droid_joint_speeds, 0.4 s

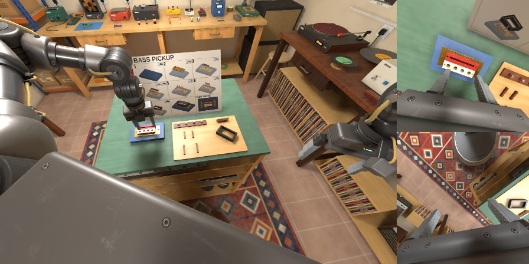R joints 116 39 -94 136 -84 22 -172, 390 -238 236, 0 0 -100, 0 100 0, 110. L joints 107 58 -123 121 -70 -2 7, 419 394 76, 0 0 -100, 61 -79 0, 57. Torso joints 748. Base. Head 21 54. Camera 118 26 595, 55 21 -81, 35 -94 0

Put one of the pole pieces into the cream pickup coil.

[0.00, 0.00, 0.00, 0.01, 0.00, 0.00, 0.01, 0.00, -0.06, -0.34, 0.11, -0.19, 0.02, 0.10, 1.36, 0.78, 0.001, 0.000, 0.000, 0.000, 0.00, 0.00]
